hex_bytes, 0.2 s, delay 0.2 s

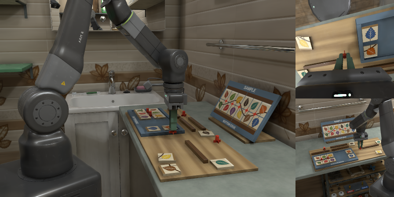R 85 302 915, 0 100 0, -9 0 100, 11. Base. Camera 1215, 0 22 98, 100 1 0

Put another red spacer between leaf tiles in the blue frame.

88FA5F80F8037FD764ED7800800800
